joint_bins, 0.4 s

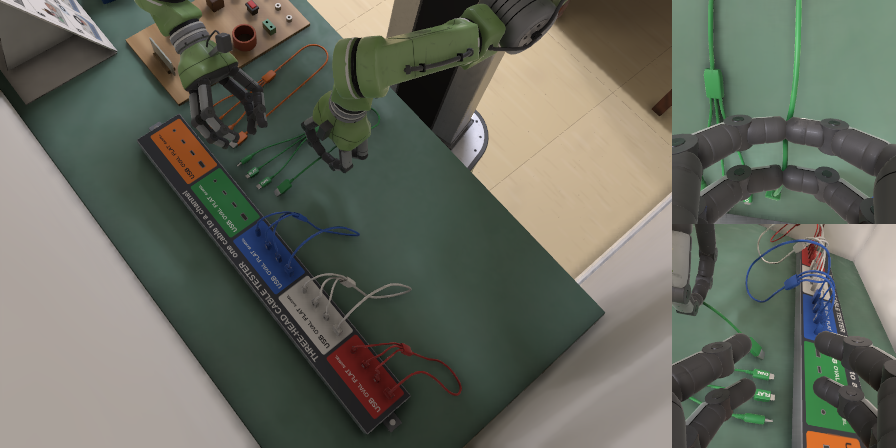R joints 14 -19 56 54 97 -103 13, 523 -73 108, 29 86 -42, 93 -15 34, 43, tips 18 -30 147, 18 29 147, -18 29 146, -18 -30 146. L joints -20 -19 50 79 137 132 53, 436 47 54, 5 -11 -99, 18 98 -10, 0, tips 18 7 132, 18 -5 132, -18 -7 132, -18 7 132. Torso joints 735. Base. Camera 856 308 980, -32 -17 -93, -61 79 6

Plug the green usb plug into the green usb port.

106 127 122 134 126 147 108 88 128 128 128 128 128 128 128 128 128 128 128 128 163 111 135 163 160 131 124 0 128 128 128 128 128 128 128 128 128 128 128 128 128 128 128 128
